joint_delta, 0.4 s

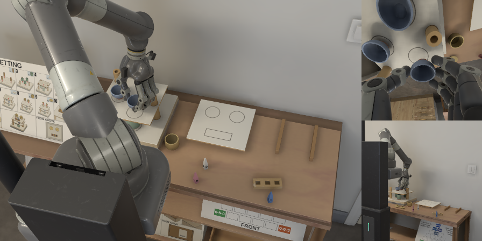R joints -46 56 -42 106 35 68 66, 502 147 209, -25 10 -96, -38 -92 0, 51, tips 0 -36 176, 30 29 177, 0 38 179, -30 29 177. Torso joints 932. Camera -404 -336 1302, 60 21 -77, 25 -97 -7

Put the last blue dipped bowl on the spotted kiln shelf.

R498510507487508500509485t500506498i500501500m500491498r500500500
